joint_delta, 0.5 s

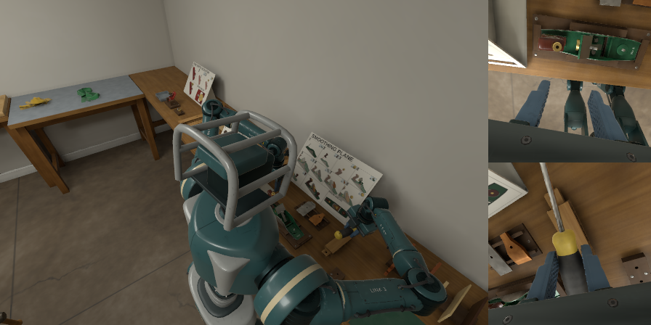R joints 84 32 -93 85 -89 74 -114, 521 -113 974, 2 18 -98, -23 -95 -18, 30. L joints 126 52 -121 128 -74 76 62, 349 200 1082, 0 0 -100, -10 -100 0, 50. Torso joints 469. Base. Camera -167 -328 1826, 43 63 -65, 83 -56 0

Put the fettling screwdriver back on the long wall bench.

R490438431312427533108470 L500500500500500500500500 B500500500
